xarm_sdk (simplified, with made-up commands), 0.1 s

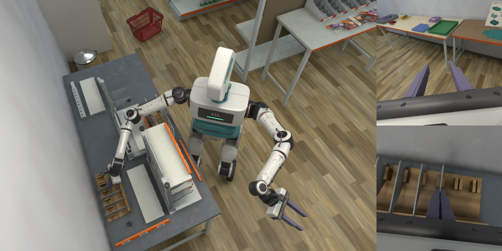R 584 -569 62, 27 -33 -90, -77 -64 0, 2. L 640 481 482, 21 86 -47, 97 -24 0, 54. Base. Camera 1040 83 1709, -52 -14 -84, -25 97 -1
right.set_servo_cartesian([584.5, -569.3, 62.4, -180.0, -25.2, -50.4])
right.set_gripper_position(14)
left.set_servo_cartesian([640.0, 481.5, 482.4, 180.0, -62.0, 76.3])
left.set_gripper_position(357)
base.move(0.0, 0.0, 0.0)

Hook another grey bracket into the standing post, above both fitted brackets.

right.set_servo_cartesian([584.6, -567.5, 96.8, -180.0, -24.9, -49.6])
right.set_gripper_position(1)
left.set_servo_cartesian([639.6, 481.7, 482.6, 179.8, -62.0, 76.3])
base.move(-0.3, 0.0, 0.0)
